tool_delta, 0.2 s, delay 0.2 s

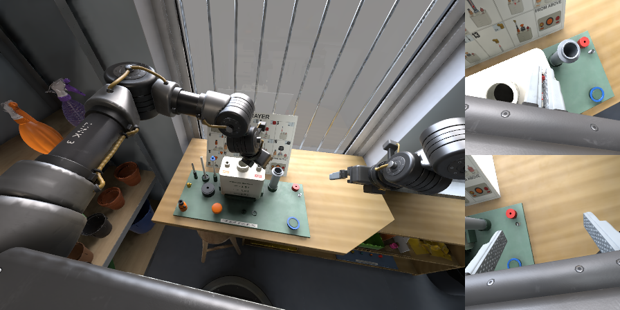R 395 450 311, 9 86 51, 99 0 -17, 110. L 106 469 405, 37 85 37, 71 0 -70, 5. Base. Camera 685, 0 73 68, 100 0 0

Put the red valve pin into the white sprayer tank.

R500500500 L498500504500500500514 B500500500
